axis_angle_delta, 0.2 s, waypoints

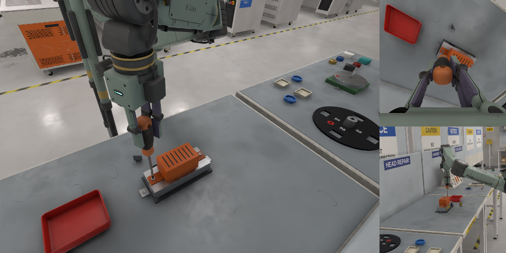R 714 -169 211, 0 0 -100, -44 90 0, 31. Base. Camera 1000 -266 499, -60 44 -67, 56 83 4

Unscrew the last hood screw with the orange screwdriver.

position: 0.2 -0.1 -0.3; rotation: 0.00 0.01 1.00 57.0; gripper: 0.0
base: 0.0 0.0 0.0
